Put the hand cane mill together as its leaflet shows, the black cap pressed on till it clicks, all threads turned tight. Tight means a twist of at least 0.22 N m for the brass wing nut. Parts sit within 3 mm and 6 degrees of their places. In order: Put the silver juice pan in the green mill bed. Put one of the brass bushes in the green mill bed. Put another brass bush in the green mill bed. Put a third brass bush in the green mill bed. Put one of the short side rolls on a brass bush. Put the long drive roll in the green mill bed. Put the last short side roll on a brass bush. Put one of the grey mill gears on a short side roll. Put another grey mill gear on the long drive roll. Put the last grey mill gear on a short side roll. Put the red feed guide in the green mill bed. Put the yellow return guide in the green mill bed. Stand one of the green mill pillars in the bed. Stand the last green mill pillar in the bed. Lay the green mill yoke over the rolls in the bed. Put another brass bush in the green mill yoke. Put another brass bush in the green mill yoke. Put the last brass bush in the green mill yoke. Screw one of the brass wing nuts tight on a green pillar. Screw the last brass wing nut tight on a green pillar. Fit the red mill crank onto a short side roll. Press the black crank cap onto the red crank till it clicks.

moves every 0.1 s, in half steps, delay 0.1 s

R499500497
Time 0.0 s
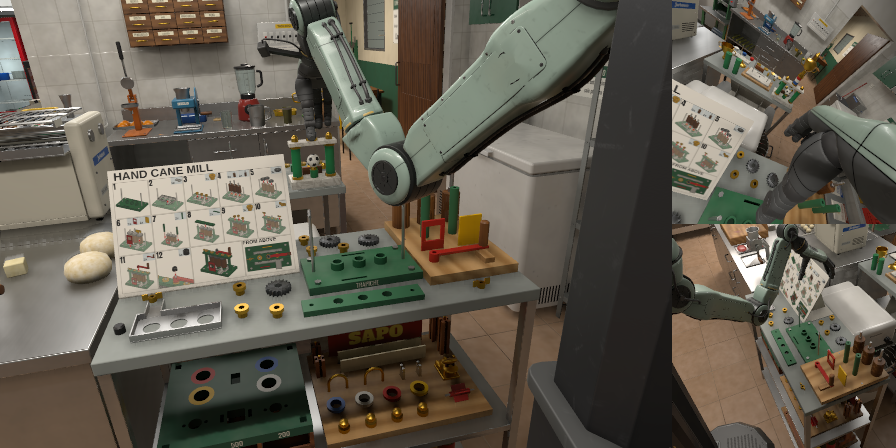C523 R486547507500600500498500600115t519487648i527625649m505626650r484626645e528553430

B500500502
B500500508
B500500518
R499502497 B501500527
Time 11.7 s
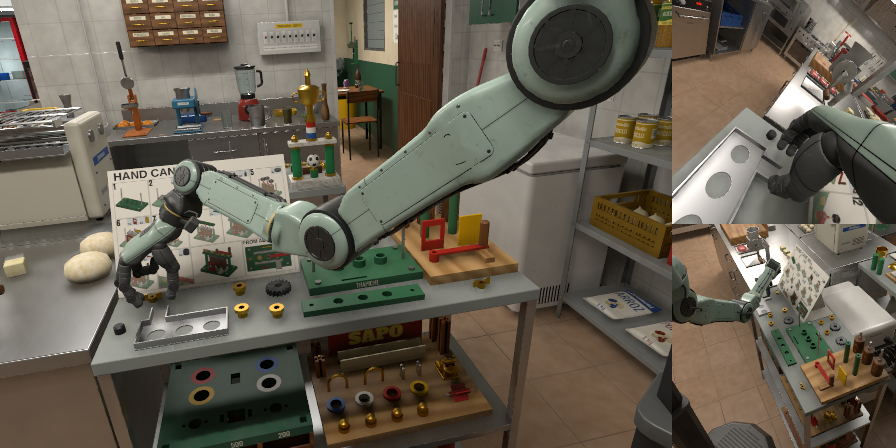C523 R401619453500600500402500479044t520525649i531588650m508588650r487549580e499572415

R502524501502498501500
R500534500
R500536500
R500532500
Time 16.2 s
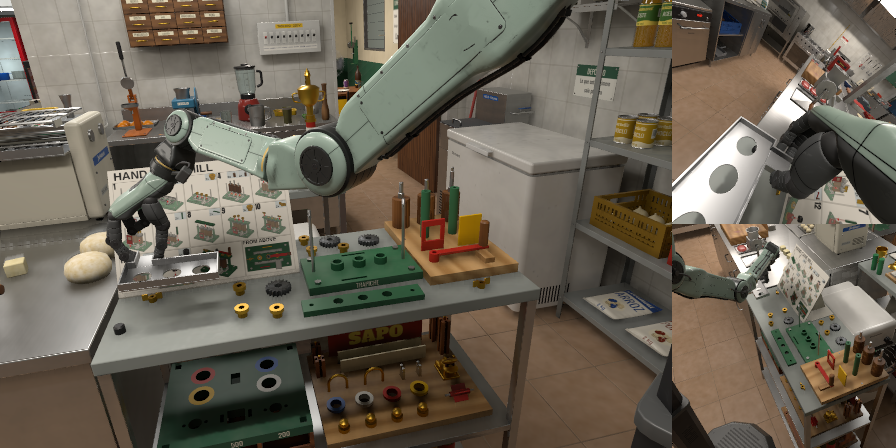C523 R401595453500600500402500478030t519532649i530581650m508581649r486552567e499541415

hold
hold
R502494501
R509486501500504500500
R519480499500510500500
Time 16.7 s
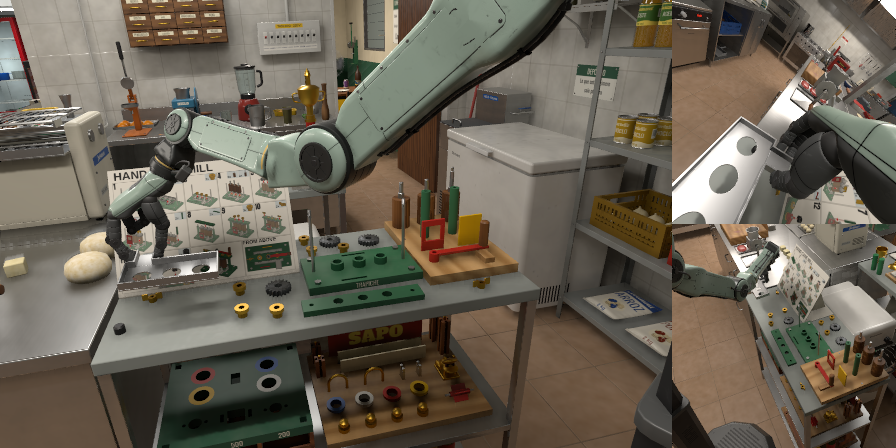C523 R401595453500600500402500478030t519532649i530581650m508581649r486552567e500540415

R532474497499518497500
R543470497498526496500
R554466499499530497500
R560464500500534496500
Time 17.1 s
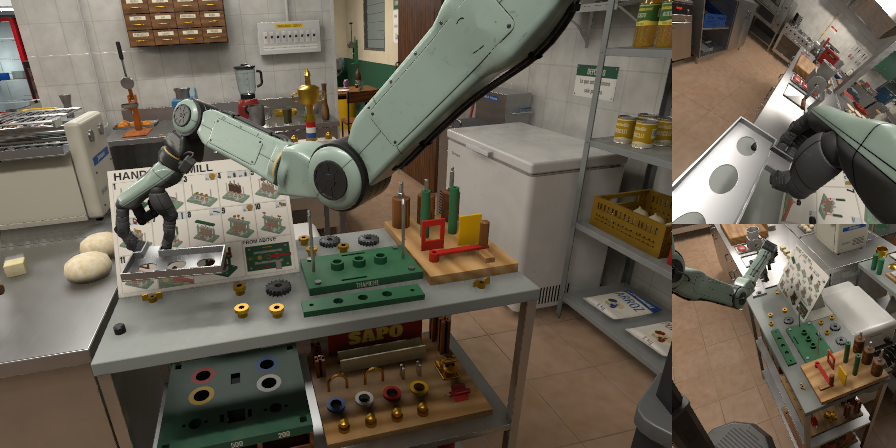C523 R408589453500600500400500491030t519532649i530581650m508581649r486552567e506547411

R561462498500536496500
R561462498499534497500
R561466498499534495500
R563468499499536495500
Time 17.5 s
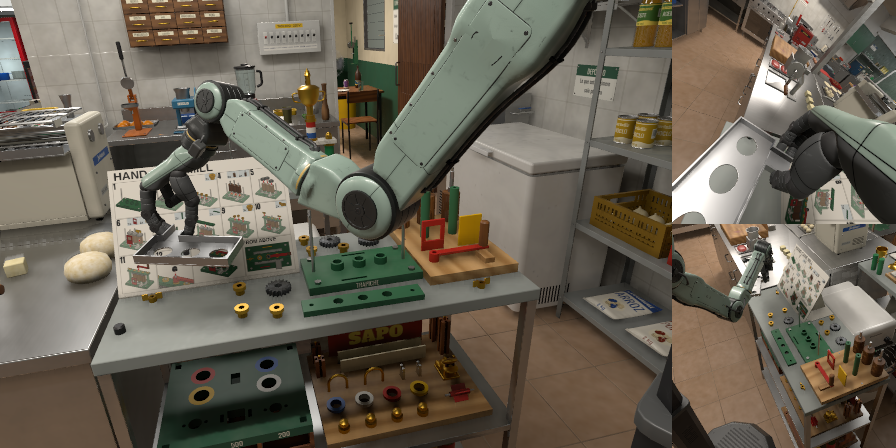C523 R421581453501600500402501518030t519532649i530581650m508581649r486552567e515556405

R564474500500536496500
R566484501500534496500
R570494503500534496500
R574502508502536497500
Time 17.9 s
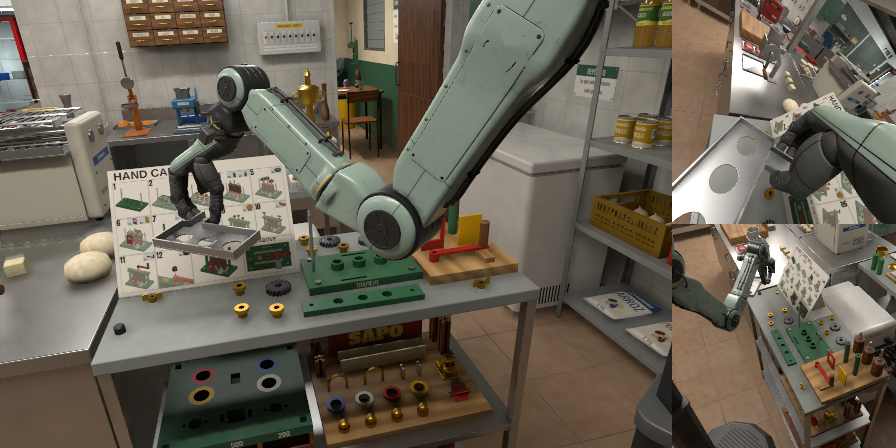C523 R436576453503600500410503544030t519532649i530581650m508581649r486552567e522562400

R576512512502536497500
R578520513501534498500
R580526514501534498500
R582528515503534499500
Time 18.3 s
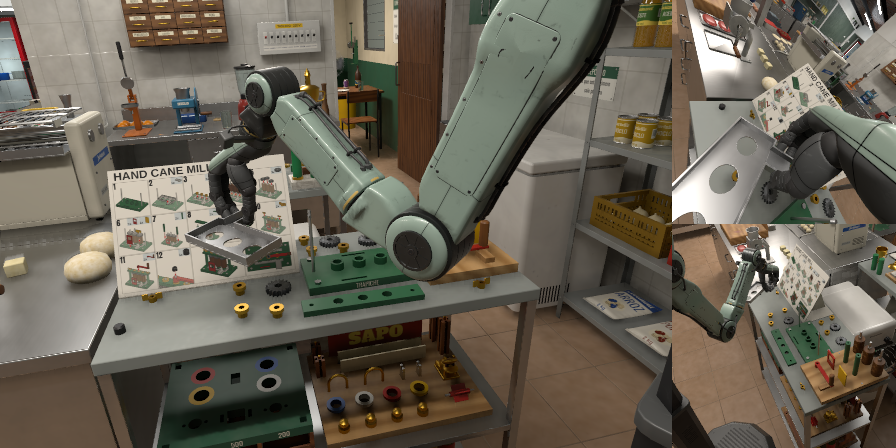C523 R453578455504600500425503567030t519532649i530581650m508581649r486552567e532567393

R582528515504536498500
R581530512504536498500
R581530512503534499500
R582528515501534498500
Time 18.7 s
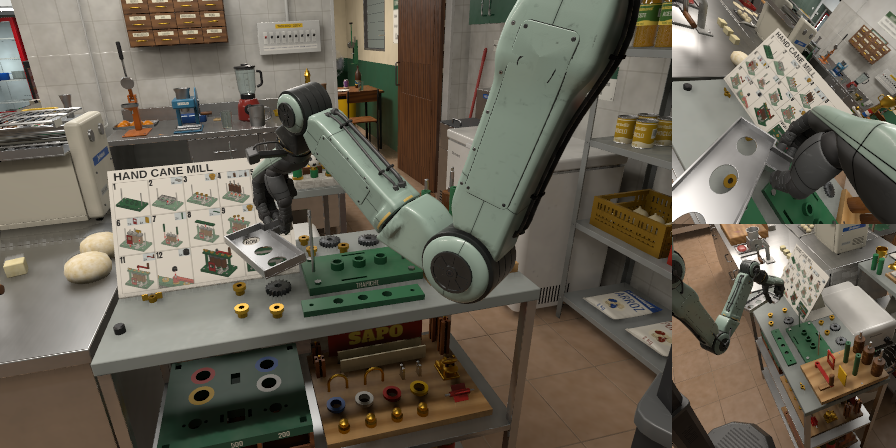C523 R471585458504600502446501584030t519532649i530581650m508581649r486552567e544571385

R580528514503536499500
R580530514503536499500
R580528514503534499500
R580528514503534499500
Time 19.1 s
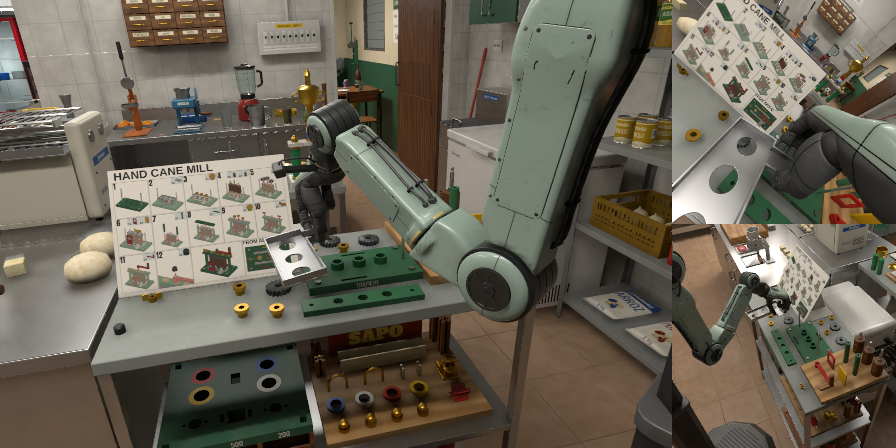C523 R489591461504600503471499596030t519532649i530581650m508581649r486552567e554573378

R581530512502536501500
R580530514502536501500
R582528515503534499500
R582528515503534499500
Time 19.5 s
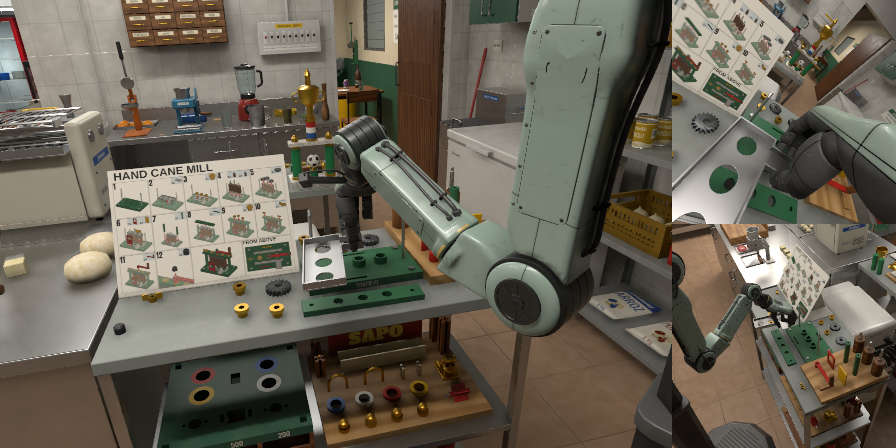C523 R507598464504600503498497600030t519532649i530581650m508581649r486552567e561574371

R581528512504536500500
R578528513504536500500
R573528514502534501500
R565526515502534501500
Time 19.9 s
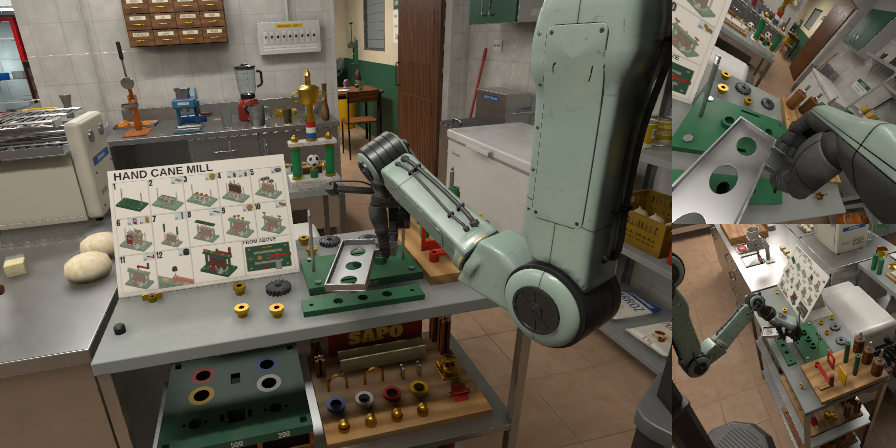C523 R525604468504600505525494597030t519532649i530581650m508581649r486552567e564574365

R552522514502536501500
R536516514502536501500
R519514515501534503500
R504510516501534503500
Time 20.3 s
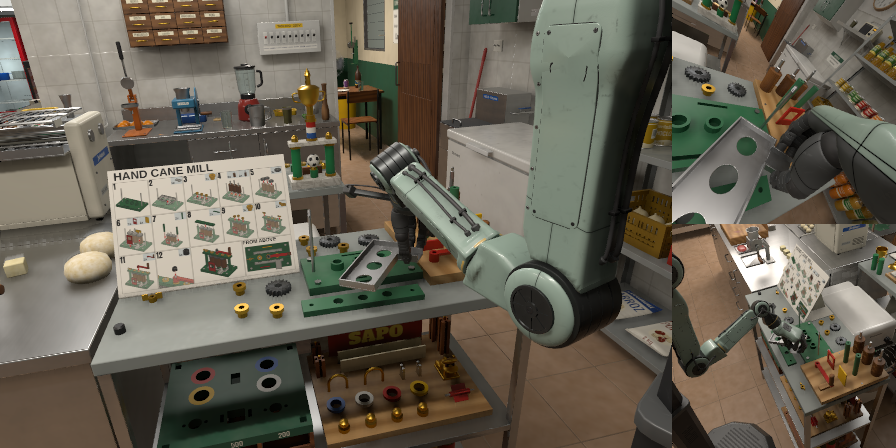C523 R538609471504600505551494586030t519532649i530581650m508581649r486552567e563574366

R491506516499536502500
R481504517498536503500
R477504517498534503500
R478504515498534503500
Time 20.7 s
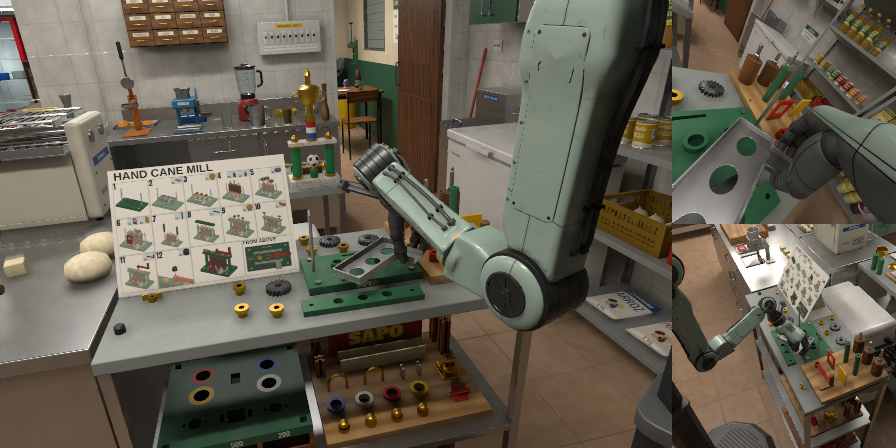C523 R536611474503600504572495569030t519532649i530581650m508581649r486552567e558574375

R478502515498534503500
R476502514496534502500
R477502517496534502500
R478502515498534503500
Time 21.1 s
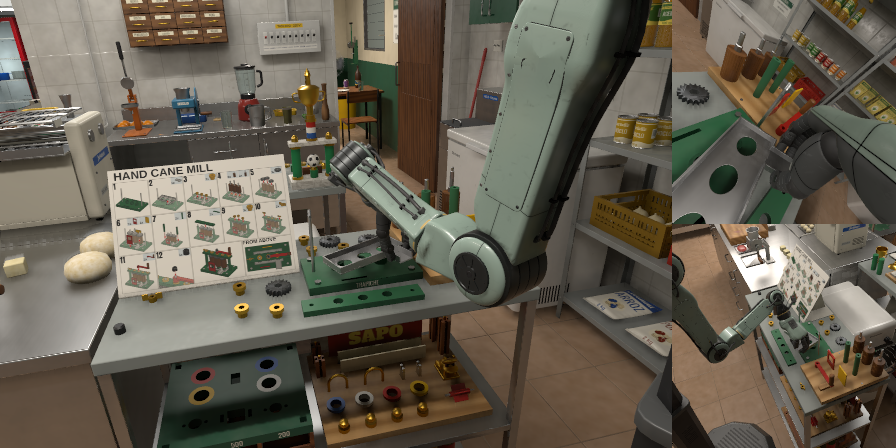C523 R531612477502600502588497547030t519532649i530581650m508581649r486552567e550572387

R480504514498530503500
R484506512499526502500
R490512506499518502500
R495518501499508502500
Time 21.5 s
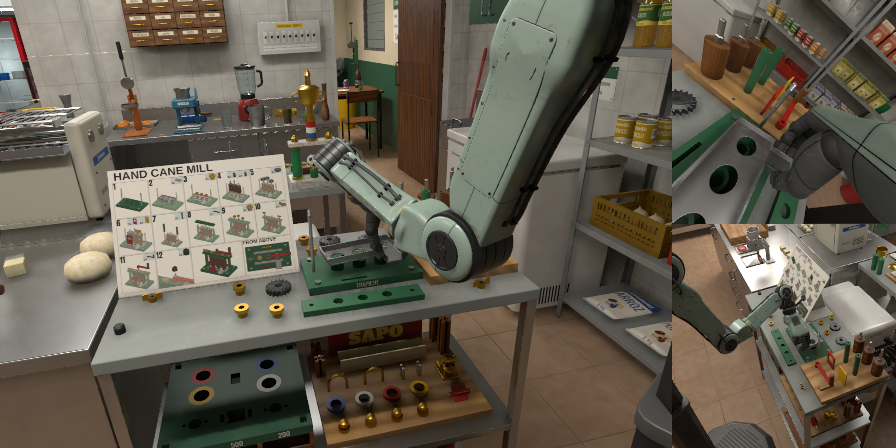C523 R527614481501600500597499525030t519532649i530581650m508581649r486552567e544569397

R499516502
R500512500
Rt504531490i499485496m499487496
hold
